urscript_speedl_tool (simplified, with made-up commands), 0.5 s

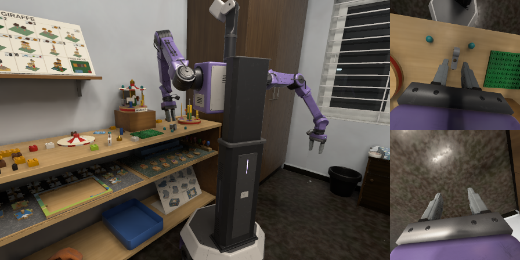R 868 469 1356, 0 100 0, -48 0 88, 60. L -152 272 1345, 21 96 -21, -70 0 -71, 33. Base. Camera 1120, 1 24 97, 100 -3 0

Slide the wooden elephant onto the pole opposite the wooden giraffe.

right: speedl(in_tool([0.000, 0.000, 0.000, 0.00, 0.00, 0.00]), a=5)
right: rq_move(92)
left: speedl(in_tool([-0.015, 0.000, 0.053, 0.00, 0.00, 0.00]), a=5)
left: rq_move(166)
set_base([0.000, 0.000, 0.000])
